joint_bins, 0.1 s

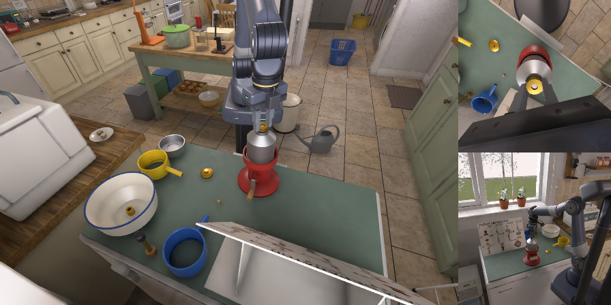R joints -10 24 84 0 72 -25, 484 76 272, -1 0 -100, -58 82 1, 31. Torso joints 580. Base. Camera 991 58 645, -71 -12 -69, -12 99 -5

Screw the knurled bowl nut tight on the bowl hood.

128 128 128 127 128 168 0 128 128 128 128
